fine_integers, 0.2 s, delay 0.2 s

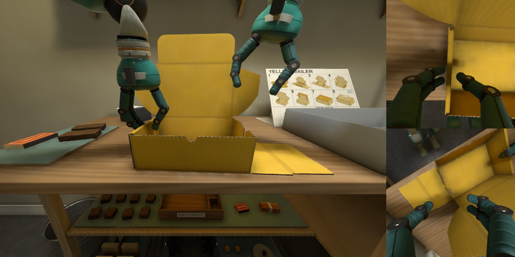R 514 -145 179, 2 22 -98, 46 86 21, 65, tips 0 -43 146, 12 39 147, -12 39 146. L 511 115 82, 16 0 -99, -6 -100 -1, 20, tips 0 19 145, 12 -18 147, -12 -18 147. Base. Head 0 17. Camera 196 0 169, 96 0 -30, 0 -100 0
51372,-14536,17892,-7333,-30044,-3448,6461,0,-4270,14598,1152,3903,14674,-1152,3901,14646,51097,11509,8192,-31279,913,-2476,2043,0,1930,14538,1152,-1806,14696,-1151,-1839,14676,0,0,0,-16,3003

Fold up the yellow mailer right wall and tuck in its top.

47845,-22105,18333,-15876,-23596,-5024,6909,0,-4376,14549,1152,4252,14722,-1151,4272,14694,51088,11508,7590,-31301,921,-2346,551,0,1071,14537,1152,-1338,14613,-1151,-1000,14678,5,1,1,-13,3002
